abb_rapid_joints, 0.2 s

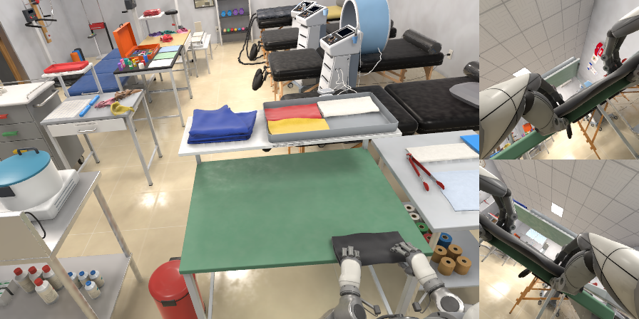R joints 21 32 -71 93 -78 -61 116, 566 -51 7, 84 16 -52, 51 10 86, 24, tips 15 29 134, 25 69 136, 6 69 136, -11 69 132. L joints 17 42 -64 94 -88 -49 131, 576 117 7, 82 -26 -51, -49 14 -86, 24, tips 15 -29 134, 25 -69 136, 7 -69 135, -11 -68 132. Torso joints 682. Base. Camera -148 493 1028, 82 0 -57, -7 -99 -10
T_ROB_R: MoveAbsJ [20.7,32.4,-71.4,93.4,-77.9,-60.9,116.3], vmax, fine, tool0;
T_ROB_R: g_MoveTo 23.8;
T_ROB_R: Set_thumb [15.0,28.7,134.2];
T_ROB_R: Set_index [25.5,68.8,135.9];
T_ROB_R: Set_middle [6.4,68.6,136.2];
T_ROB_R: Set_ring [-11.5,68.6,131.6];
T_ROB_L: MoveAbsJ [17.3,42.1,-63.8,94.0,-87.6,-48.6,130.7], vmax, fine, tool0;
T_ROB_L: g_MoveTo 24.0;
T_ROB_L: Set_thumb [15.0,-28.7,134.0];
T_ROB_L: Set_index [25.3,-68.6,135.7];
T_ROB_L: Set_middle [6.8,-69.2,135.4];
T_ROB_L: Set_ring [-11.1,-68.1,131.9];
Set_torso [682.3];
Set_base [0.0,0.0,0.0];

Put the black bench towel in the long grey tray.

T_ROB_R: MoveAbsJ [20.6,32.4,-71.4,93.8,-77.8,-61.0,116.1], vmax, fine, tool0;
T_ROB_R: g_MoveTo 13.3;
T_ROB_R: Set_thumb [16.0,33.2,134.2];
T_ROB_R: Set_index [24.9,62.3,135.4];
T_ROB_R: Set_middle [6.3,61.6,135.2];
T_ROB_R: Set_ring [-11.5,62.6,131.6];
T_ROB_L: MoveAbsJ [17.0,42.2,-63.7,94.5,-87.4,-48.6,130.4], vmax, fine, tool0;
T_ROB_L: g_MoveTo 14.7;
T_ROB_L: Set_thumb [16.0,-32.7,134.0];
T_ROB_L: Set_index [25.2,-63.3,134.9];
T_ROB_L: Set_middle [6.8,-63.7,134.9];
T_ROB_L: Set_ring [-11.1,-61.6,130.9];
Set_base [-0.1,0.0,0.0];
